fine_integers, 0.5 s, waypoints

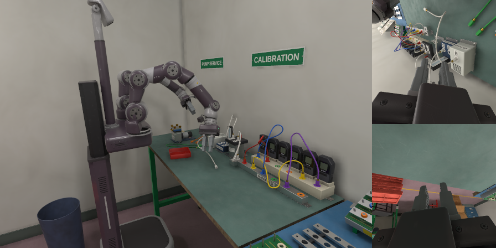R 349 -382 139, -34 -34 -88, 62 -78 6, 23. L 497 73 241, 7 -83 -56, 35 54 -76, 23. Base. Camera -141 -1259 533, 39 89 -25, 91 -41 -5
34856,-38197,13904,26990,9118,-6531,2341,49731,7308,24100,4075,25513,-13397,2314,0,0,0

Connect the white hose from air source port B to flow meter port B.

40727,-32206,9413,20804,15583,-7550,2341,48970,9734,23539,13577,22325,-11567,2314,1,43,1
